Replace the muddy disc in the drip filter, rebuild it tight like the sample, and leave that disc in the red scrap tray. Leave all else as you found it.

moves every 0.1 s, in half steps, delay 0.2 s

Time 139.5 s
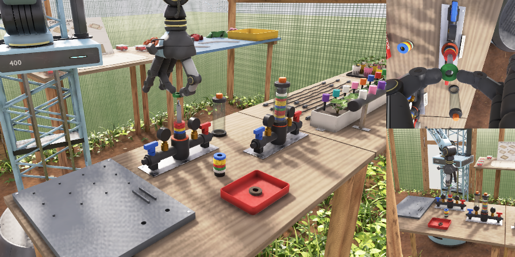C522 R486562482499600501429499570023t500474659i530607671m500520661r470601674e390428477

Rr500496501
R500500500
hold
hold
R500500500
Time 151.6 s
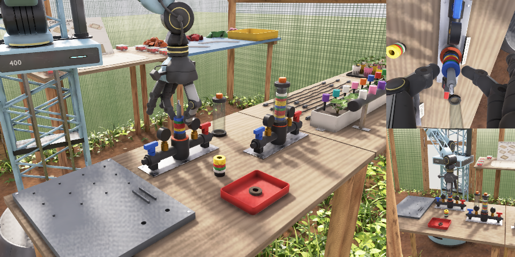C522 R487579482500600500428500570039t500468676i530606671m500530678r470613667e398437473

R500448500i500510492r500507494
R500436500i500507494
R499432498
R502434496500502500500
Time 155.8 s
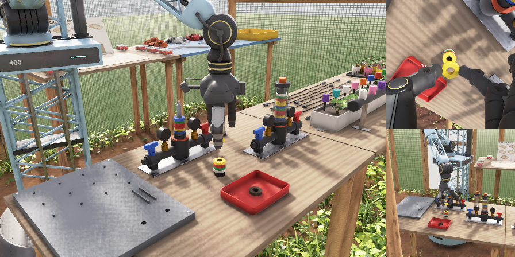C522 R514583456500600500513500599027t500473675i530604672m500524678r470604672e418454474

R477404523501452502500
R464430533501452502500
R452460548501450502500i500498500r500498500
R438484562501450502500
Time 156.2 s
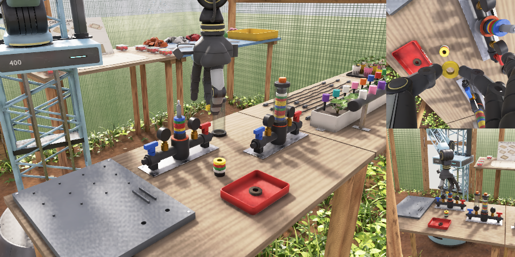C522 R509561460501600500477501597027t500473675i530596676m500524678r470599675e408441475

R429498570501452502500r500497501
R428504569503456501500
R437504561503462501500
R455510541501472502500e472490497
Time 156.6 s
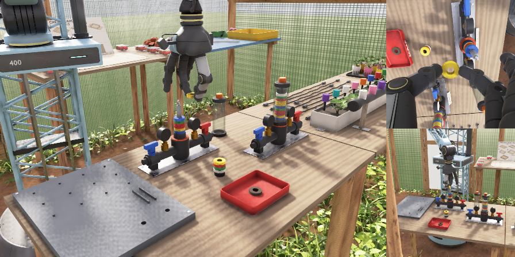C522 R495558474500600499443501582027t500473675i530594676m500524678r470596676e397431477

R475516524501484502500
R492512510503494501500
hold
hold
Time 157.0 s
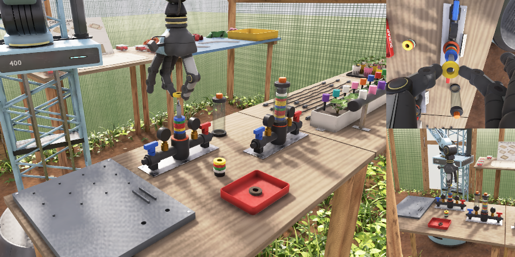C522 R487561482500600499429501570027t500473675i530594676m500524678r470595676e390427478

R502500499500500500500
R500502500
R500512500
R500524500
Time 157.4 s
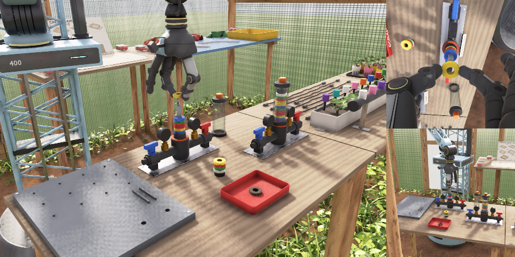C522 R487561482500600500429500570027t500473675i530594676m500524678r470595676e390428477

R502530499
R500530500
R500526500
R500524500
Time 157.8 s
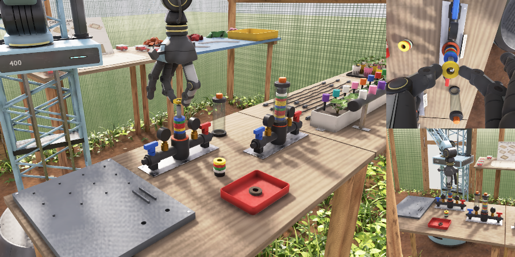C522 R487566482500600500429500570027t500473675i530594676m500524678r470595676e392430476

R500534500
R500544500
R500536500
R500522500
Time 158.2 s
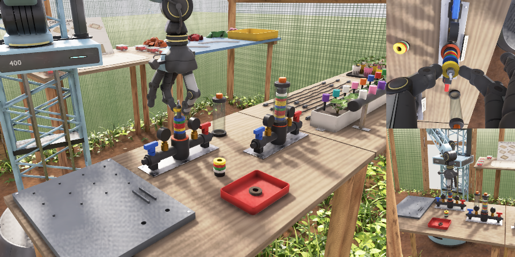C522 R487573482500600500429500570027t500474675i530594676m500524678r470595676e394433474

R500510500
hold
hold
R500500500
Rt500506498m500491497
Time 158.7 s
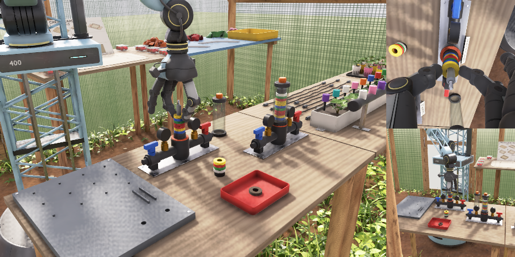C522 R487577482500600500429500570027t500474675i530594676m500524677r470595676e397436473

Rt500502499m500497499
Rt500499500m500501500
R500500500
Rt500499500
Rt500499500m500501500
Rt500497500i500502499m500503500r500502499
Rt500495500m500504500
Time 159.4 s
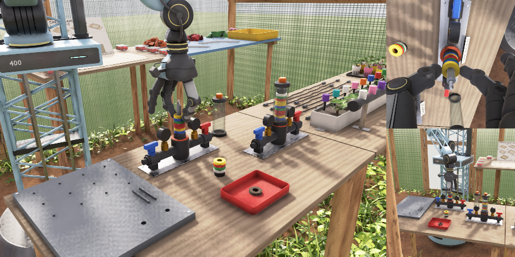C522 R487577482500600500429500570030t500472675i530594676m500526678r470595676e397436473

Rt500497500i500507497r500507497
Rt500498500i500514493m500502500r500515491
R500496500t500498500i500517490m500502500r500517490
R500482500t500497500i500516490m500503500r500516489
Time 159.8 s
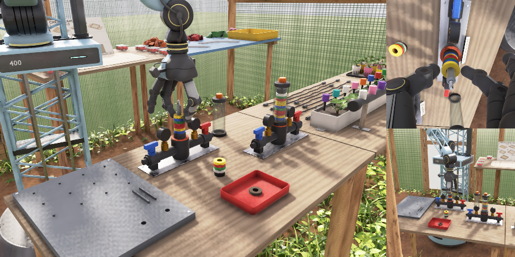C522 R487577482500600500429500570038t500468676i530599674m500529678r470600674e397436473

R500466500t500497500i500513491r500512491
R500450500i500510493r500510492
R499438498i500507494m500501500
R501432497r500504497
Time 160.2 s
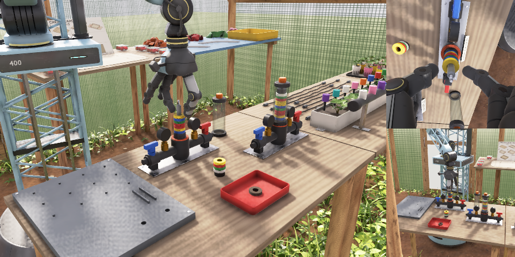C522 R487572482500600500429500570043t500466676i530619662m500532678r470619661e395434474

R506438494501504502500i500501498
R523454477501514502500i500503497r500501499
R542472458500524500500i500503497
R560492442500536500500i500503497
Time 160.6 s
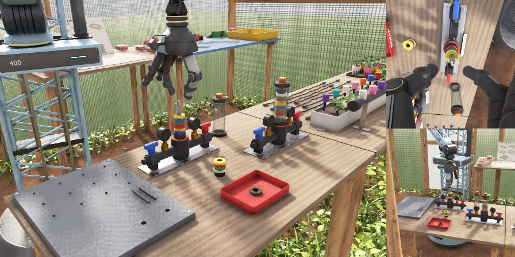C522 R488558481500600500430500572044t500465676i530619662m500533678r470624657e390427478

R570506432500546500500i500503497
R571518430498550501500i500503497
R564528434497552499500i500503497e557552489
R553552449497552499500
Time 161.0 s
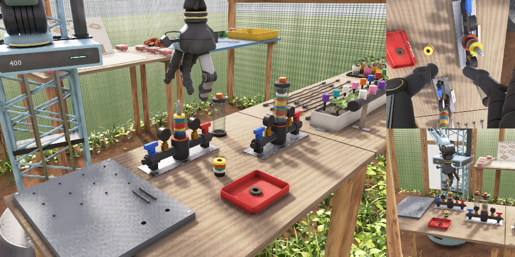C522 R502557468500600501455499589044t500465676i530617663m500533678r470624657e398433477

R537578461497552499500i500505496
R527594475498552497500
R518600483498550497500i500506495
R512600485497544499500i500505496
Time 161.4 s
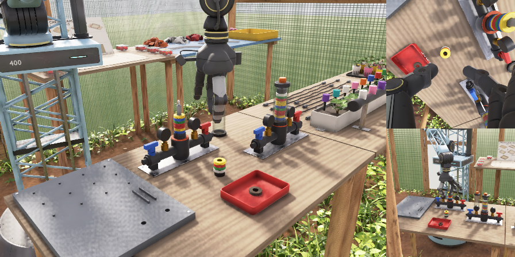C522 R512570457499600501493499600045t500465676i530617663m500533678r470624657e410445475

R510596489497534499500i500505496
R507586496499520498500
R499572498499510498500
R500552500i500502498
